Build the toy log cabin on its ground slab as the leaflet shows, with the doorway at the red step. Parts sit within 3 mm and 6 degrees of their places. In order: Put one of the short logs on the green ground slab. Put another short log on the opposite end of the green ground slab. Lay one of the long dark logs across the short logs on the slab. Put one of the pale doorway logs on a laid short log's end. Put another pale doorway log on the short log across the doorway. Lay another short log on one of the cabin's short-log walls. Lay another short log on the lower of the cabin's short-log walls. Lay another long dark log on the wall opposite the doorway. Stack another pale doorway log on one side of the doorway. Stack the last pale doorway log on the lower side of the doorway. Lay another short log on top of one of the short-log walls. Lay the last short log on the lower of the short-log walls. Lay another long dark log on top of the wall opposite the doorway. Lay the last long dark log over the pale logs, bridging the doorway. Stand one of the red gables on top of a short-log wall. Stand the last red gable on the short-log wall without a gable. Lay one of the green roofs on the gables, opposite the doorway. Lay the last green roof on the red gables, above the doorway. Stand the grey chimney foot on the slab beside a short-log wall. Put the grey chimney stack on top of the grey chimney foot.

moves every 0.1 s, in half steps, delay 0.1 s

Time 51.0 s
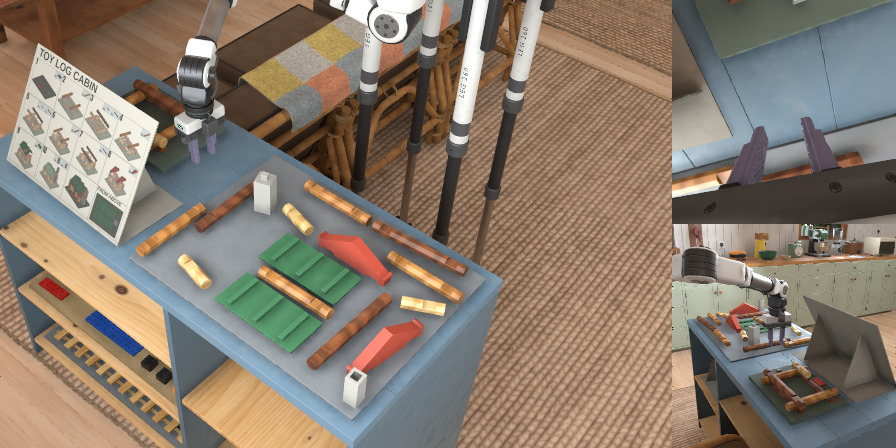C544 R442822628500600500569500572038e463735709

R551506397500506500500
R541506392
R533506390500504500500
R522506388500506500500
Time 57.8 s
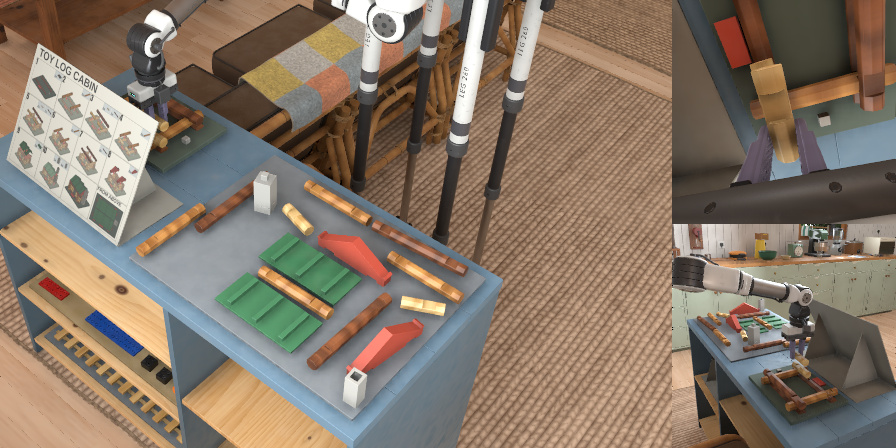C544 R406819660501600500566500575025e467740723

R405504567500496502500
R408512563500496502500
R417522557
R442536541502498502500
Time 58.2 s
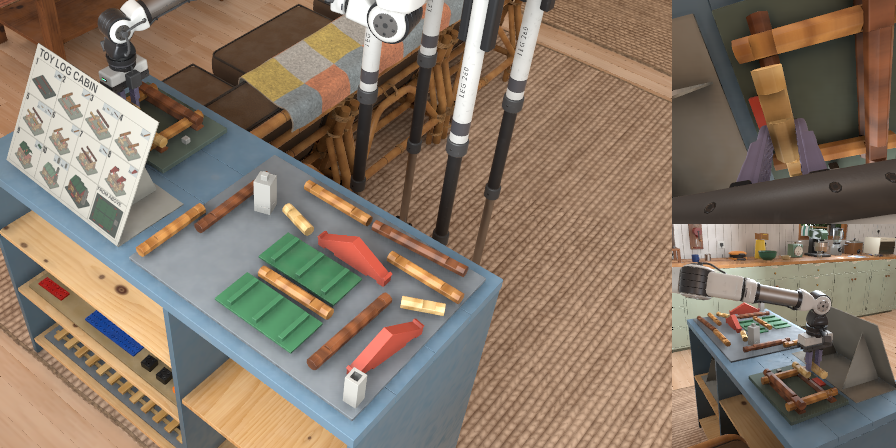C544 R387820674500600500564500577025e464746718

R468540523502498502500
R486528508
hold
R500500500500500500500
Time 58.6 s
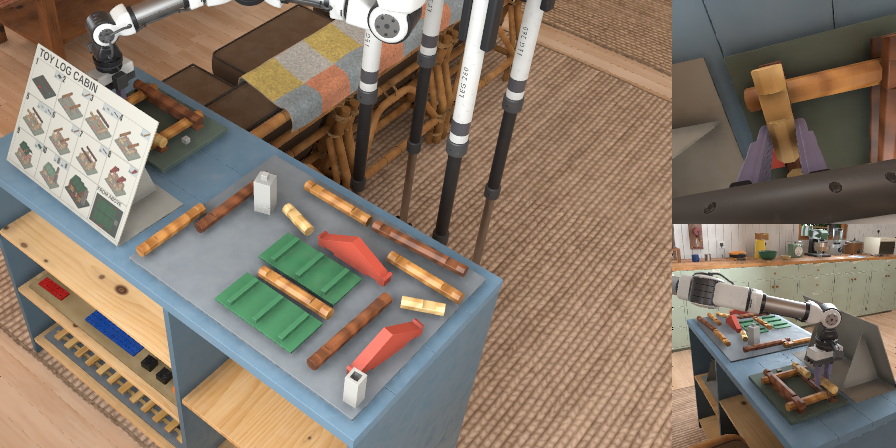C544 R379826680500600500563500578025e462753713

hold
hold
R498508498
R498516498
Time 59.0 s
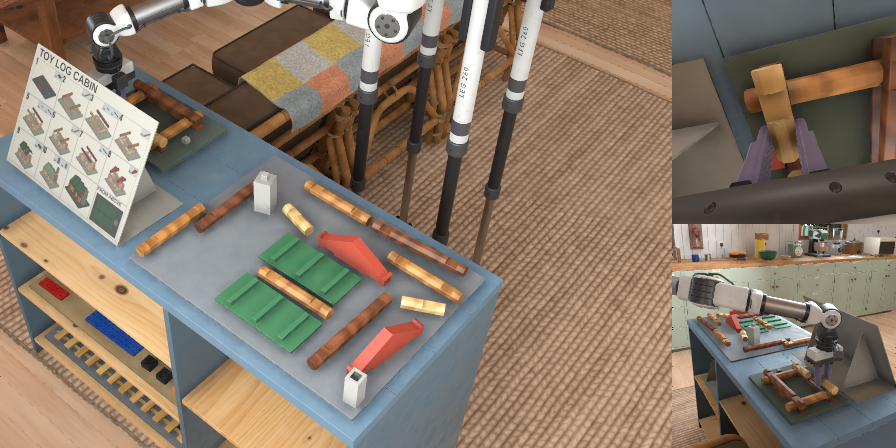C544 R379826680500600500563500578025e462753712

R500518498
R500514500
R500514500
R500514500
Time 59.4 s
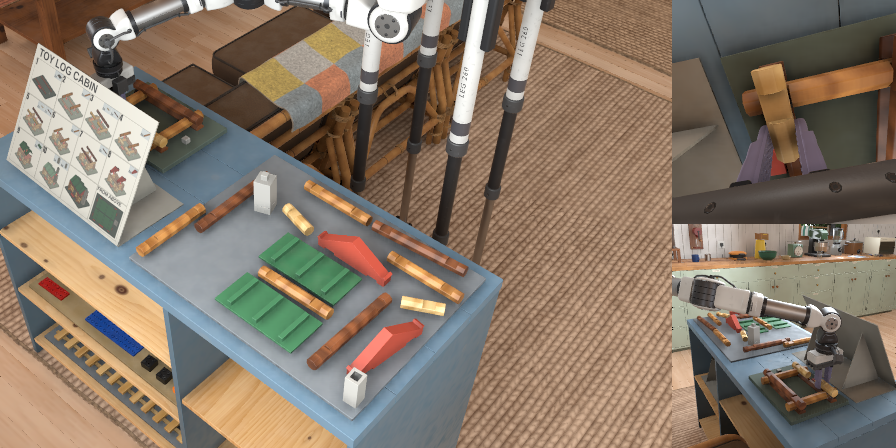C544 R379830680500600500563500578025e462755712

R500510500
hold
hold
R500506500500500500513
hold
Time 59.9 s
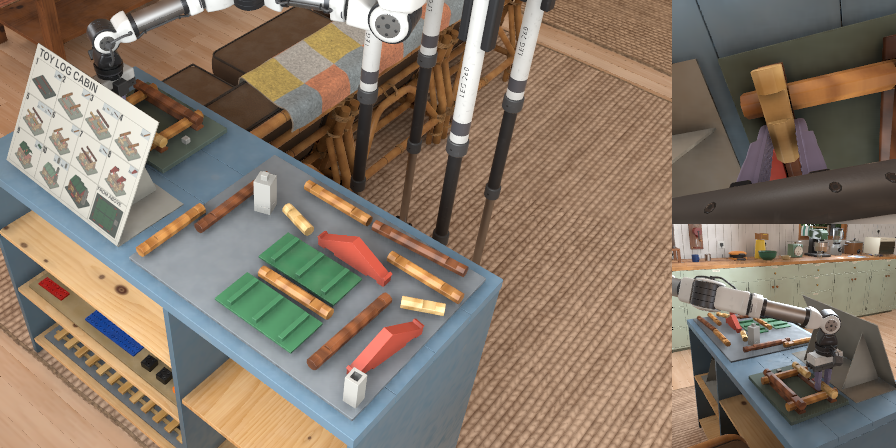C544 R379831680499600501563500578025e462755712

hold
R500504500498500498500
hold
hold
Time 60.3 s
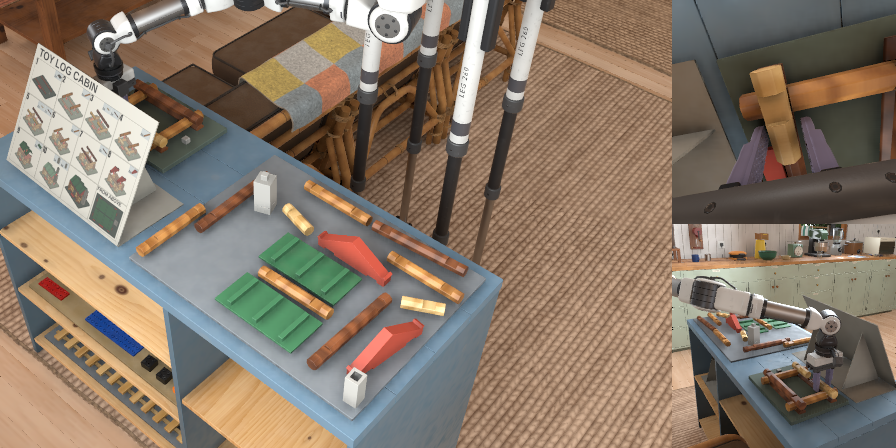C544 R379832680500600500563500578038e462756712

R500488498
R500468498
R505452497500496500500
R513444494500490500500
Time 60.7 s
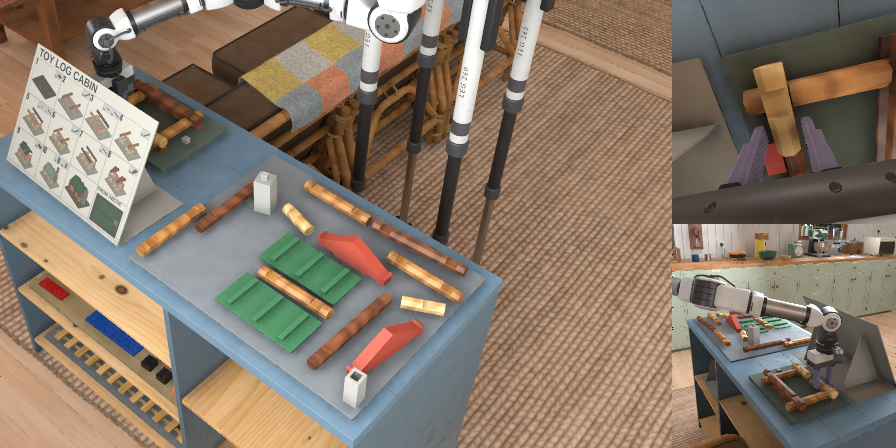C544 R379826680500600500562500578038e462753712

R535454486500478500500
R562472472500462500500
R584490460498446500500
R595496454498438500500
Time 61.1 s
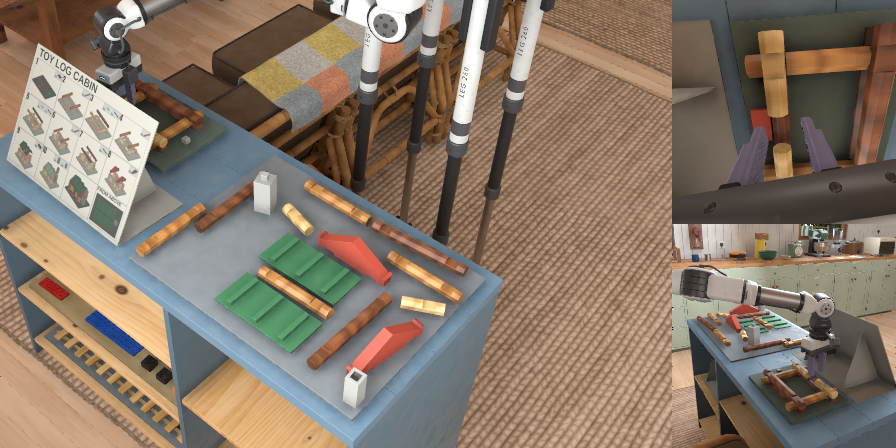C544 R388820676500600500546500589038e464747718

R602500453498436500500
R604500451498436500500e520486538
R602502451498436500500e517494531
R602502451498434500500
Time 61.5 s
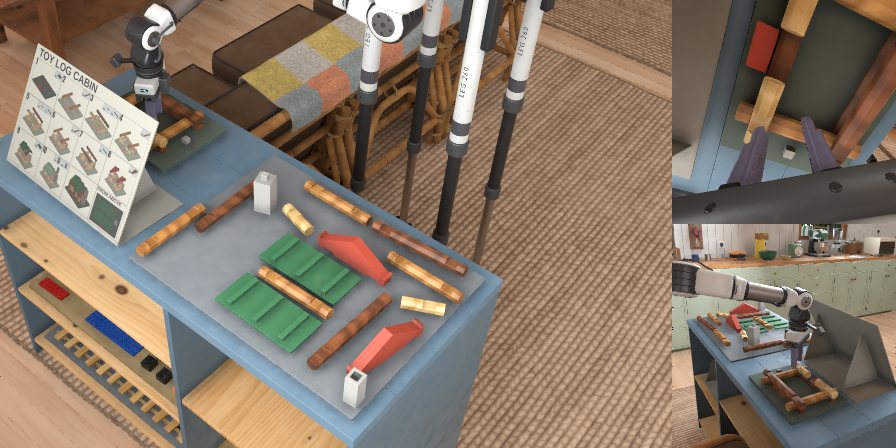C544 R408820666499600500502500600038e469742728

R602504451500434500500
R602504451500436500500
R602504451498436498500
R602504451498436498500
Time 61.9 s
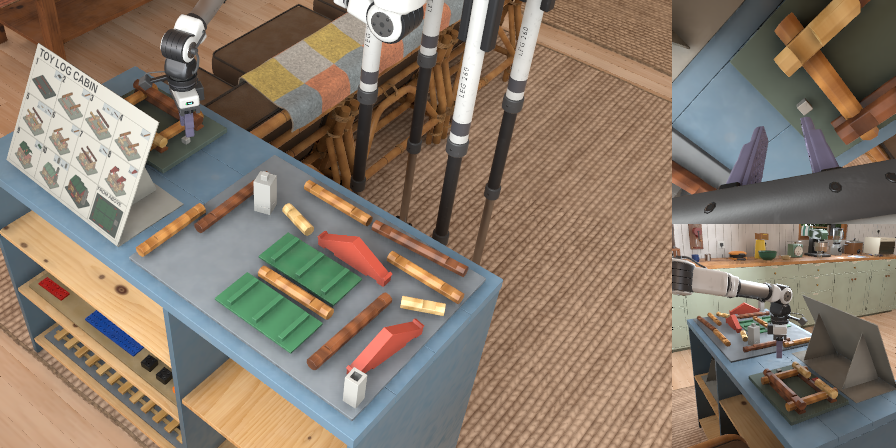C544 R429821655499600500457499590038e472740732

R602504451498434500500
R602506451500434500500
R602506451500436500500
R602506451500436500500
